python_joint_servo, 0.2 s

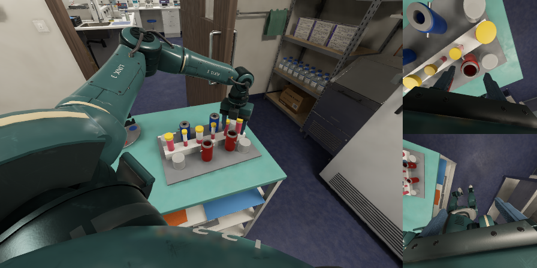R joints 162 33 -115 90 -32 110 -126, 310 -168 555, 0 0 -100, 0 -100 0, 110. L joints 104 42 -123 80 -75 69 -131, 536 285 127, 1 -1 -100, 28 -96 1, 66. Torso joints 475. Base. Head 42 43. Camera 91 55 548, 54 49 -68, 67 -74 0
right.servo_j([2.833, 0.584, -2.004, 1.574, -0.555, 1.925, -2.198])
right.gripper.move(0.110)
left.servo_j([1.809, 0.730, -2.139, 1.404, -1.311, 1.200, -2.280])
left.gripper.move(0.066)
torso.move(0.475)
base.move(0.000, 0.000, 0.000)
head.move(0.734, 0.750)

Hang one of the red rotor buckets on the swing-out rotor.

left.servo_j([1.764, 0.720, -2.143, 1.388, -1.329, 1.161, -2.279])
head.move(0.732, 0.750)
